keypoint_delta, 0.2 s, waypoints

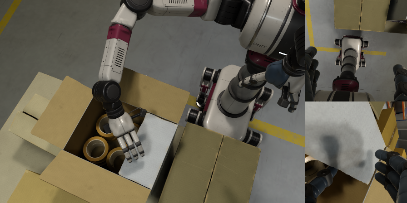R -67 919 202, 33 68 -66, 30 -73 -61, 65, tips 0 -43 145, 23 41 146, 0 41 146, -23 41 146. L 334 681 316, 0 100 0, -93 0 37, 126, tips 0 76 145, 23 -74 147, 0 -74 147, -23 -74 147. Camera 1196, 0 92 39, 100 0 0

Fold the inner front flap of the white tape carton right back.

R517496494499502501501495496t500500500i500500500m500500500r500500500 L500500500
